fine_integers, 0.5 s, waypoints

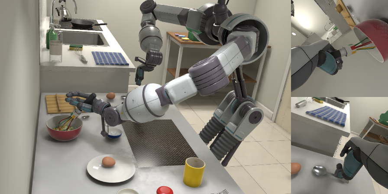R 432 -340 92, 23 -2 -97, -8 -100 1, 18, tips 24 32 133, 25 85 135, 9 54 93. L 855 203 206, 98 -16 12, 17 99 -1, 0, tips 22 -54 149, 30 -67 152, 6 -67 151. Base. Camera 854 1610 808, -23 -90 -37, -97 20 11
43165,-34027,9172,31028,-1245,3561,1764,2387,3163,13304,2530,8508,13514,858,5424,9284,85473,20293,20553,1132,14503,-1432,0,2212,-5429,14882,3031,-6713,15237,621,-6723,15129,0,0,0

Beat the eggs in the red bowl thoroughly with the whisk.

43212,-34142,9078,31037,-1247,3554,1806,2393,3097,13325,2490,8510,13504,858,5422,9292,85389,16278,20473,1145,14521,-1430,0,2274,-5907,14790,2979,-6052,15099,617,-6590,15198,7,-35,-10
